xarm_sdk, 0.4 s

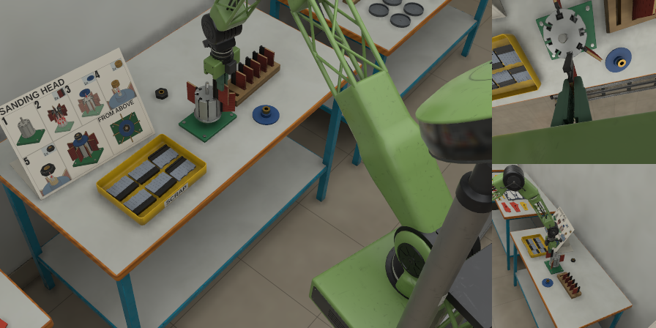R 904 -1 183, 0 0 -100, 27 -96 0, 5. Base. Camera -320 775 1506, 53 -38 -76, -56 -83 3
arm.set_servo_cartesian([904.3, -0.8, 182.9, 179.8, 0.3, 15.8])
arm.set_gripper_position(38)
base.move(0.0, 0.0, 0.0)

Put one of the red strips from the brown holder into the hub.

arm.set_servo_cartesian([904.9, 0.0, 154.2, 179.8, 0.3, 15.8])
arm.set_gripper_position(0)
base.move(0.1, -0.2, 0.0)
